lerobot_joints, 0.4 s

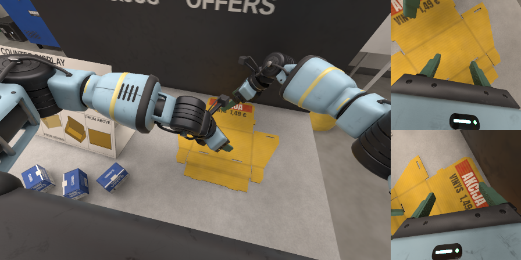R joints 108 11 -88 46 -73 59 -42, 689 -20 872, 14 53 -83, 94 -34 -5, 104. L joints 114 27 -102 113 -124 53 48, 497 -8 869, 37 -43 -82, -76 -65 0, 70. Torso joints 402. Base. Head 12 52. Camera 189 16 1299, 60 13 -79, 21 -98 0
{"right_j1.pos": 107.9, "right_j2.pos": 10.8, "right_j3.pos": -87.9, "right_j4.pos": 46.0, "right_j5.pos": -72.5, "right_j6.pos": 59.2, "right_j7.pos": -41.8, "right_grip.pos": 95, "left_j1.pos": 113.5, "left_j2.pos": 27.3, "left_j3.pos": -102.5, "left_j4.pos": 112.7, "left_j5.pos": -124.3, "left_j6.pos": 52.6, "left_j7.pos": 48.3, "left_grip.pos": 64, "t1.pos": 401.9, "forward.pos": 0.0, "left.pos": 0.0, "turn_left.pos": 0.0, "pan.pos": 11.9, "tilt.pos": 52.1}

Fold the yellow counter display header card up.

{"right_j1.pos": 107.9, "right_j2.pos": 10.8, "right_j3.pos": -87.9, "right_j4.pos": 46.1, "right_j5.pos": -72.6, "right_j6.pos": 59.1, "right_j7.pos": -41.8, "right_grip.pos": 95, "left_j1.pos": 110.8, "left_j2.pos": 26.2, "left_j3.pos": -103.1, "left_j4.pos": 110.5, "left_j5.pos": -127.3, "left_j6.pos": 51.7, "left_j7.pos": 48.9, "left_grip.pos": 64, "t1.pos": 401.9, "forward.pos": -0.2, "left.pos": -0.2, "turn_left.pos": 0.0, "pan.pos": 12.0, "tilt.pos": 52.1}
